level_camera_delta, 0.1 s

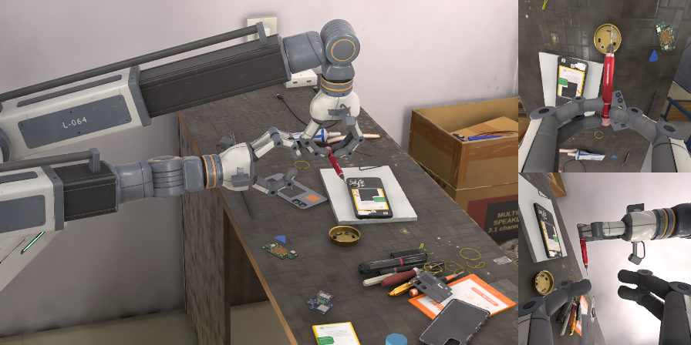R 75 703 1411, 96 0 27, 5 -98 -18, 32, tips 0 -25 129, 12 24 130, -12 24 131. L 144 739 1505, -1 99 13, -97 2 -24, 6, tips 0 14 129, 12 -9 130, -12 -10 130. Camera 875, 0 46 89, 100 -1 0

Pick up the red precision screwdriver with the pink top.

R500500500500500500499i500500499m500500500 L492485478503499503494t500495497i500504498m500505497
